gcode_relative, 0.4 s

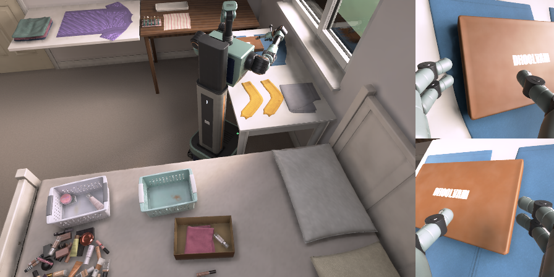R 715 51 866, 20 75 -63, 85 -46 -27, 79, tips 0 -49 145, 12 48 146, -12 48 147. L 541 273 866, 61 13 -78, 52 -81 28, 80, tips 0 49 145, 12 -48 146, -12 -48 147. Base. Camera -1222 -758 2131, 49 35 -80, 58 -81 0

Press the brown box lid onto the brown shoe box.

T1 G91 G1 X-0.1 Y-1.6 Z-8.9 A0.0 B0.0 C0.0 S79.5
T2 G91 G1 X0.7 Y-1.8 Z-8.6 A0.0 B0.0 C0.0 S80.1
